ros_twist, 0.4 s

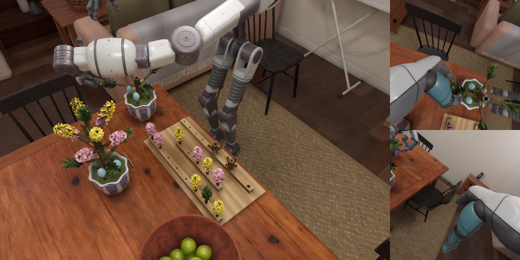R 469 -504 1114, 0 0 -100, 100 0 0, 119, tips 21 -14 152, 30 130 154, 6 130 155. L 736 -62 1045, -70 25 -67, -31 73 61, 22, tips 21 -28 153, 22 -86 155, 8 -55 83. Base. Camera 1083 948 1866, -42 -50 -76, -75 66 -1

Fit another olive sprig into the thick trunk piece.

right_twist: {linear: {x: 0.000, y: 0.000, z: 0.000}, angular: {x: 0.00, y: 0.00, z: 0.00}}
right_gripper: {position: 0.119}
right_thumb: {thumb_x: 0.000, thumb_y: 0.000, thumb_z: 0.000}
right_index: {index_x: 0.000, index_y: 0.000, index_z: 0.000}
right_middle: {middle_x: 0.000, middle_y: 0.000, middle_z: 0.000}
left_twist: {linear: {x: -0.024, y: 0.004, z: -0.013}, angular: {x: -0.01, y: 0.00, z: 0.03}}
left_gripper: {position: 0.007}
left_thumb: {thumb_x: 0.000, thumb_y: 0.000, thumb_z: 0.000}
left_index: {index_x: 0.000, index_y: 0.000, index_z: 0.000}
left_middle: {middle_x: 0.000, middle_y: 0.000, middle_z: 0.000}
cmd_vel: {linear: {x: 0.000, y: 0.000}, angular: {z: 0.000}}
